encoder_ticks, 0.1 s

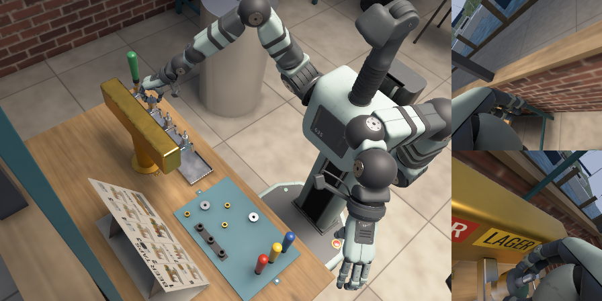R joints 154 19 -31 109 5 2 4, 475 -513 253, 6 -5 -100, 74 -67 8, 28, tips 12 18 104, 20 59 105, 6 58 105, -8 34 50. L joints 166 4 16 71 73 -47 -13, 498 301 542, 1 0 -100, -66 -75 -1, 81, tips 13 10 103, 18 -89 104, 3 -89 105, -11 -90 102. Torso joints 691. Base. Camera 862 337 1237, -39 -43 -81, -80 60 7
3799,2266,1696,3283,2107,2071,2095,28,12,18,104,20,59,105,6,58,105,-8,34,50,3933,2096,2235,2859,2878,1508,1904,81,13,10,103,18,-89,104,3,-89,105,-11,-90,102,691,0,0,2048

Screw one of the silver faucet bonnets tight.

3702,2172,1787,3224,2338,1942,2460,13,14,31,101,19,51,103,5,51,102,-8,35,48,3934,2096,2235,2859,2878,1507,1904,81,13,10,103,18,-89,104,3,-89,105,-11,-90,102,691,0,0,2048
